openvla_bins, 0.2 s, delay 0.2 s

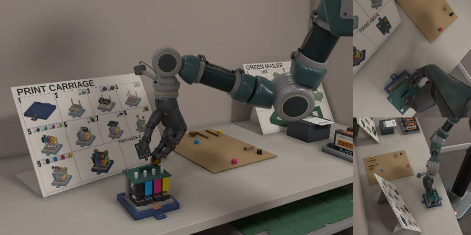R -61 80 908, -45 88 -18, 58 44 69, 30, tips 15 24 124, 24 69 126, 6 70 125, -10 40 66, -21 39 60. Base. Camera 445, 1 -97 -26

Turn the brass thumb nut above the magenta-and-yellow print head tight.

128 128 128 128 134 130 97 128 128 128 128 128 128 128 128 128 128 128 128 128 128 128 128 128 128
